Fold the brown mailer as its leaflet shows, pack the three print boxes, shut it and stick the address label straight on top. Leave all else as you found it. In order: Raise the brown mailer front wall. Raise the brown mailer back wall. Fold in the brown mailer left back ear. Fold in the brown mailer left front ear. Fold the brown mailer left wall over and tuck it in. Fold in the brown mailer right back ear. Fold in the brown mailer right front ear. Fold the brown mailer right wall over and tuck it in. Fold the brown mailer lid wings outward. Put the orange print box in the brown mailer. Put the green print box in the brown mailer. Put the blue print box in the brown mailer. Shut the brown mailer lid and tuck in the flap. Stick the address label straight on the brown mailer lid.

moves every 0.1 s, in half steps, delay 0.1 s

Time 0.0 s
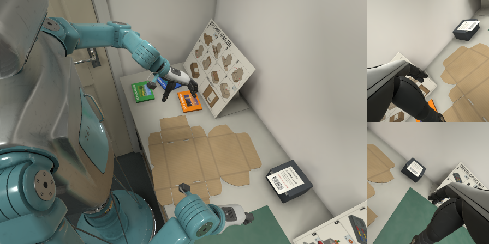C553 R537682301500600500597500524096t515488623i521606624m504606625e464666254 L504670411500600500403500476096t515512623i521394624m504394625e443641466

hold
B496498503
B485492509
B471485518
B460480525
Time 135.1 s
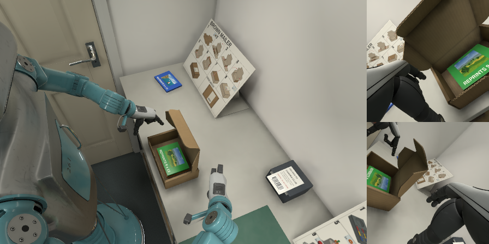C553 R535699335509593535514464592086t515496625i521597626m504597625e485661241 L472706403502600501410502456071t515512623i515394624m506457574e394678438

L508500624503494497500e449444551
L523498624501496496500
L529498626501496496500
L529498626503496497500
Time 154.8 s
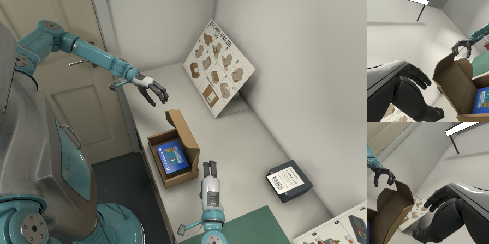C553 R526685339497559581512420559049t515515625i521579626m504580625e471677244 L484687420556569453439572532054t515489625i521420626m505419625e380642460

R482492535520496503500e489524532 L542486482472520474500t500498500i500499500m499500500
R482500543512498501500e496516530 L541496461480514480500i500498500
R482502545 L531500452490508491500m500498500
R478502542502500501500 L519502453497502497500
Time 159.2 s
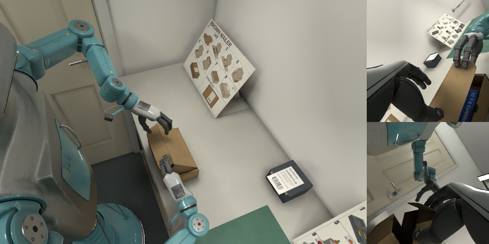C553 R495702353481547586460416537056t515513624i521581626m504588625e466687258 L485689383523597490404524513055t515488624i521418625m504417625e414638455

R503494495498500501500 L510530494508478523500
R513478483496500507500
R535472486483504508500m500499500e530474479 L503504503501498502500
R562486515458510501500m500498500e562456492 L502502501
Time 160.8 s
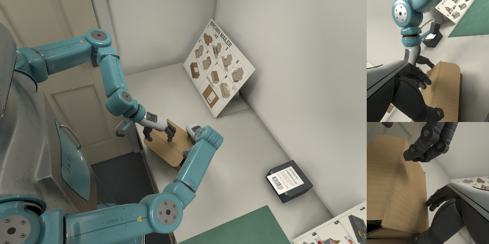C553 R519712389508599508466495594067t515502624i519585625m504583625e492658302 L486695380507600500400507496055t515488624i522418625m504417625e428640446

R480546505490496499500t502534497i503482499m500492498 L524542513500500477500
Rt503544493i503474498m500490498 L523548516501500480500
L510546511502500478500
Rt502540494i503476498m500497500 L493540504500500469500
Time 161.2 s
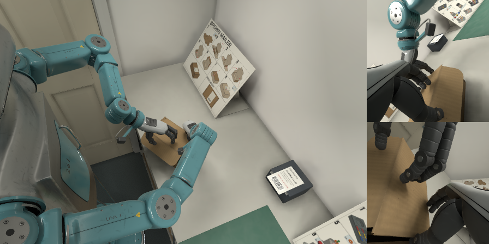C553 R516713391510599508466495594064t515502624i517587624m504575623e492657303 L489703381522598501403522496056t515489624i521418625m504417625e425647446

Rt502535496i503478499m500501501 L483534502500500477500
Rt502530497i503480499m500503501 L480526499499500502500t500500501
R484544504t502527498i504483500m500504501 L482522497498500524500e516488496
Rt502525499i504485500m500504501 L483522495497500534500t500497500i501504500
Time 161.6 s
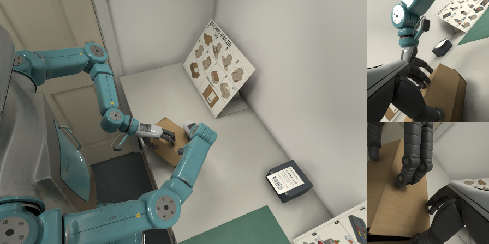C553 R516713391510599508466496594063t514502624i517587624m504573624e492657303 L487708381533594502406533495062t516489624i520411625m504413625e421653446

Rt502524499 L484526498498502537500t500492499i501508500m500506499
Rt502526498i503485500 L486528498498502539500t500491499i501510500
Rt502532498i503483500m500499500 L490526499499500535500i500510501m500508500
Rt503528498i503486500 L502512501500500525500t499506501i500501501m500501501
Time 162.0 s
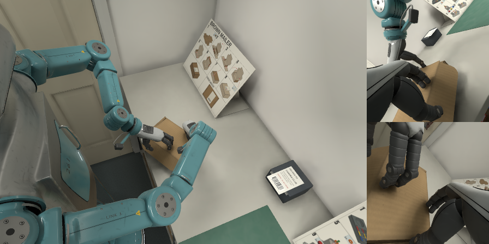C553 R516713392511599506466498594062t513503624i518584624m504576625e491657304 L484712380513599501401513496051t516483624i521416625m504416625e424651445

Rt504523498i503488500 L500512500499500518500
Rt503517499i503491500m500502500
Rt503513500i503493500m500503500 Lt500503500i501500500
Rt503511500i503495501m500504500
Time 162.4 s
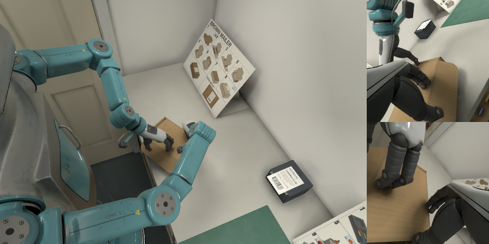C553 R516713392511599507466497594058t512507624i518583625m504576625e491657304 L484712380502600500400502495055t515488625i521417625m504418625e427649444

Rt503509500i503496501
Ri503497501 Lm501499500
Rt503510500i503496501
Rt503511500
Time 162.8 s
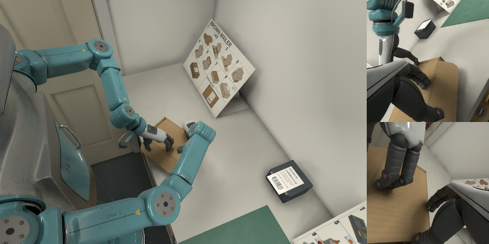C553 R516713392511599507466497594060t512506624i518583624m504580625e491657304 L484712380502600500400502495056t515489625i521418625m504418625e427649444

R489528495 L496506514499506502500t500502499i501498500m500497500
R489500495t503508501i503498501m500502501 L490492539499518498500t500502500
R495480486498500506500t503504501i503500501m500504501 L484482566498528491500m500497501e430458560
R512474472511506513500t503500500i502501500 L483480578496536484500m500500501e408452565
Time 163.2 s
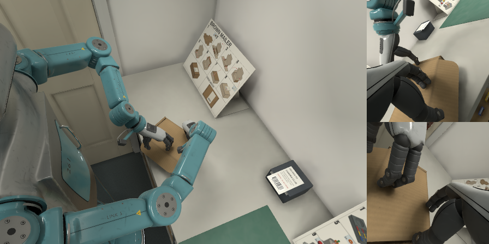C553 R516713391510599505466498594057t512509624i519583625m504580625e492657304 L483712383503600500400503501059t515490624i522416625m504415625e423647447

R526478455523510521500 L483486578495542480500m500501500e398456556
R536490450529510524500 L484492583495544480500e401458544
R528502458532508521500 L488500577494540476500i499500500e411472530
R510518472533506515500 L492512562488534468500t498499499
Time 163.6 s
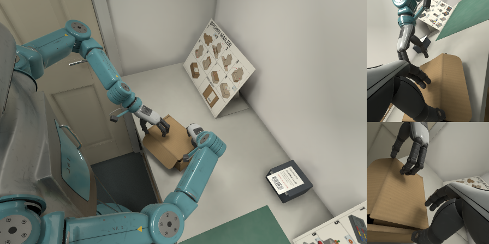C553 R520708384498598519472481594059t515510624i521584625m504584626e494660293 L479708399515599494406517529061t516491625i522415625m504416625e403638459

R498528483532506511500 L492522537484526467500
R495530486529504508500 L495526517485518469500
R495526488525504507500 L498528508486514474500
R491524494521502506500 L501528504488510476500
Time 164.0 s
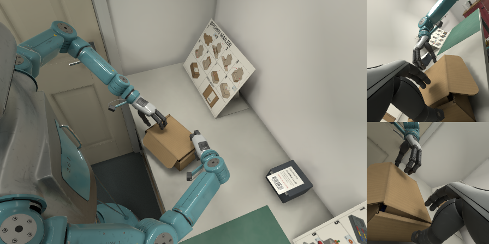C553 R521712380490590541479457588059t515510624i521584625m504584626e489669286 L479712408535592480420540544060t515490624i521415625m504416625e388643460

R484520504 L510522494492504485500
R481514509504502501500 L521516485495504495500
R486508490500508500500 L532508482498512499500t501500501
R493504463500512500500 L538506483500522500500t501499501
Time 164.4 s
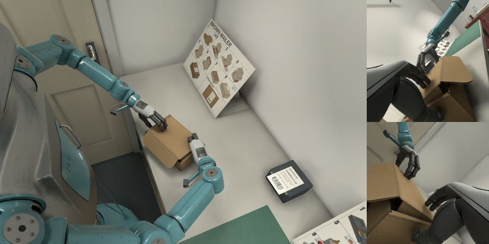C553 R517716381489586551482448584060t514509624i521584625m504584626e484675283 L481716407544585472428552546062t514493624i521415625m504416625e388653457

R493504450500514500500 L542504482500526500500i501501500
R491502450500514500500t504501500 L542504482500528500500
R488502451499514502500t504501501 L543504480499528502500t500492500i500504500m500502500
R488502453501516502500t505501501e485504432 L545504479500528500500t500490500i499505500
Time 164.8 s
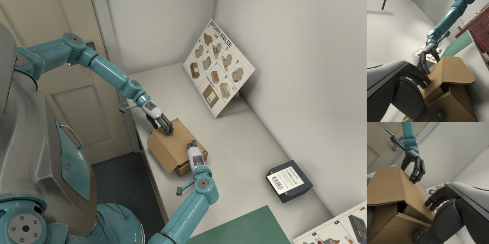C553 R516716371495586551490449585061t512508624i521584625m504584626e481678268 L489716404538585464438552559064t515495624i522416625m504416625e402650455

R488502453501516502500t505502501e483502431 L545504479500526500500
R487502457499514502500t506503500e481500441 L543504478500524500500t501491500i499504500
R490500475500508500500t506503500 L527504484500514500500
R496500493502504501500
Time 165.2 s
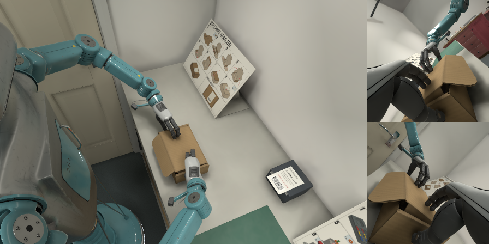C553 R514716361500586551500449586061t514508624i521584625m504584626e478678257 L497716400531586458450552569061t514493624i521417625m504417625e414650451

Rt505504500 L503502495500500500500
L503502495t501494500i500502500
Rt504505500 Lt501496500i500501500
Lt501497500m500499500
R499498504e507506498 L503500495i500499500e501504502
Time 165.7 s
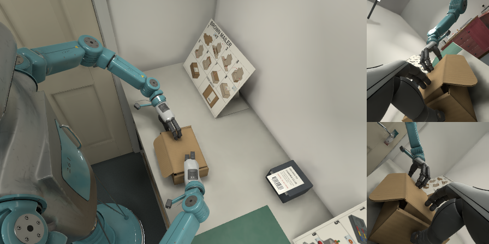C553 R514716361501586552500448586061t515508624i521584625m504584626e477678257 L497716400530586458450552570061t514493624i521417625m504417625e415650451

Rt504505500e510512492 Lt501497500e502508509
R499498502e513516491 Le499510512
Rt504506500e515518490 Le498510514
Re515522490 Le498512514
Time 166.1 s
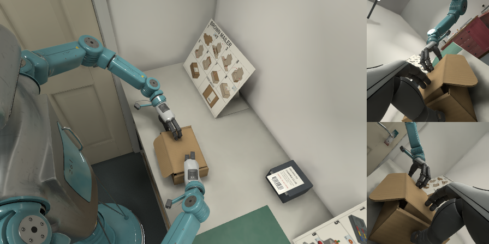C553 R514716360501586551500449586061t515508624i521584625m504584626e479680255 L497716400530586458450551570063t514494624i521417625m504416625e414651453

Re517524490 L501498496t501497501e498514516
Re519524491 Le498514516
Re519526491 Le500514516
Re519528493 L501500496t501493500i500502500m500501500e500516515
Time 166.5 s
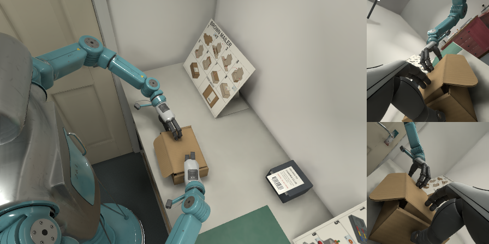C553 R514716360501586551501449586060t516509624i521584625m504584626e482685253 L497716400530586459450551570063t515495624i521417625m504416625e413654456

Rt503506500e519528493 Lt501491500i500504500e500516515
Re518526494 Le501516513
R499498504t503506501e516522496 L501500496m500501500e501514511
Re513520499 L501502496e502512509
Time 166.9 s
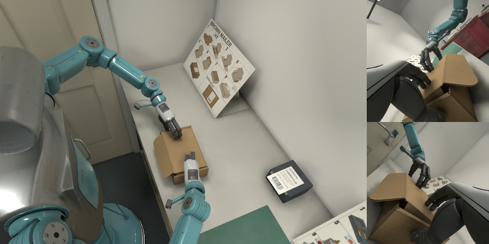C553 R514716360501586551500449586060t516509624i521584625m504584626e486691251 L497716400530586459450551570061t515494624i521417625m504417625e413657459

Re510516501 Li500503500e502510507
R499500504t503507500 Lt500494500i500502500
Rt503507500e504508501 Lt500495500i500501500e502508501
Lt500496500m500499500
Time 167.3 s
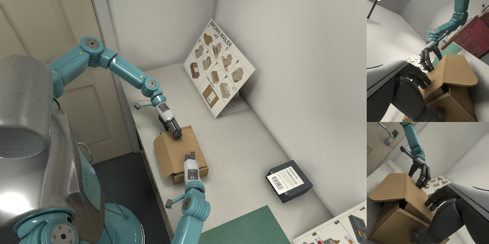C553 R514716360501586551500449586060t515509625i521584625m504584626e488694250 L497716400530586458450551570061t515494624i521417625m504417625e412658461

hold
R499500504 Lt501496500
Rt503507499
hold
R502490501t503505499i500502500m500502499 L502490501t500497500i500501500
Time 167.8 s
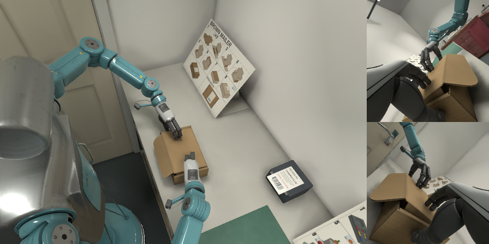C553 R514716360501586551500449586060t515509624i521584625m504584626e489695250 L497716400530586459450551570062t515494624i521417625m504416625e412659461

R508466494t503505500m500502500 L502466509t500499500i500501500
R530452498494496500500t502504500 L493442512493504496500t500501500i500499500m500499500
R558456514482484499500 L469434508482512491500i500498500
R579470531470476496500t499497500 L447440504473518486500t500499500i500496500m500498500
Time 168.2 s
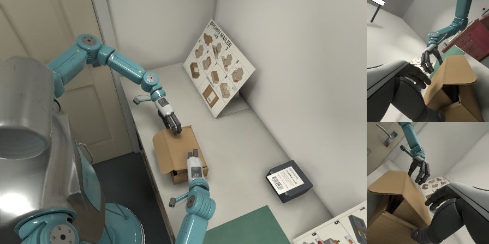C553 R518710360499587548498452587058t518513624i521586625m504586626e491692250 L496707401531584455453555569062t515494624i521417625m504416625e410656462

R586482544465476493500t498495500 L434452499469518484500i500497500
R580492550463482490500 L439468494473516485500
R569502558462486486500 L467484493
R544514568465488484500 L492496498
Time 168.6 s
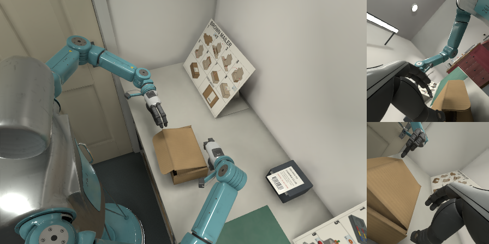C553 R537707370499598522480479596062t516509624i521586625m504586626e506677280 L484698400533569436468572562064t515493624i521414625m504414625e398659464

R507522576473492486500t499499500
R478524581481496487500 L500502500
R467524584485498488500
R471520569488498491500
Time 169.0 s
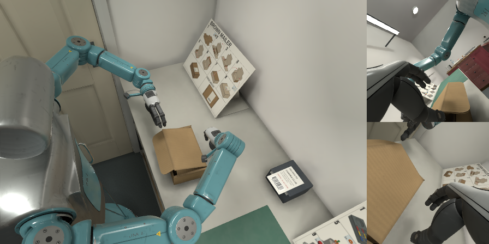C553 R536711384506600507474495596063t515508624i521586625m504586626e505672296 L484698400533569436468572562064t515493624i521414625m504414625e399659464

R484512535
R496504507
hold
hold
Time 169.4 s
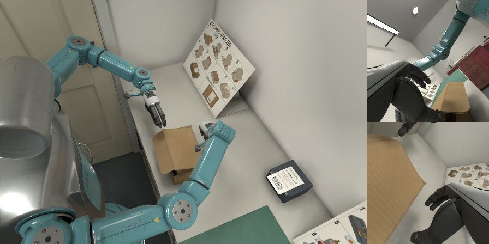C553 R533713390509600503473500596063t515508624i521586625m504586626e503671306 L484698400533570436468572562064t515493624i521414625m504414625e399659464

L494540492
L490574483
L495562472
L505526464
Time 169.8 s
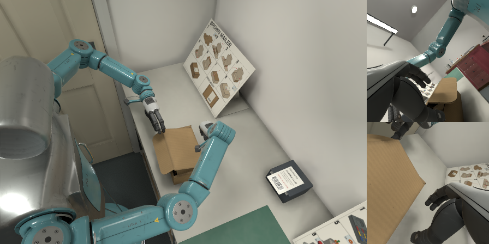C553 R533713391509600503473500596063t515508624i521586625m504586626e503671305 L483707398533569436468572562064t515493624i521414625m504414625e399663463

L511504459500500500500
L512494462
L511476476
L508458492
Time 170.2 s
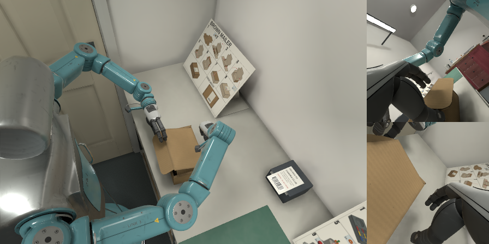C553 R533713391509600503473500596063t515508624i521586625m504586626e503671305 L485707389533569436468572561064t515493624i521414625m504414625e404665462

L510450503t500499500
L514450504
L519452505t501499501
L523452506
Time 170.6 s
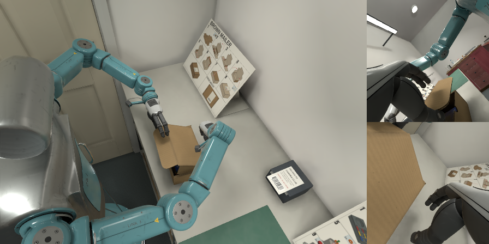C553 R533713391509600503473500596063t515508624i521586625m504586626e503671305 L487697390533569436468572562064t515493624i521414625m504414625e404662463

L525454507t501498501
L524458511e515472500
L508474533505494503500
L494488552512486509500t500498500
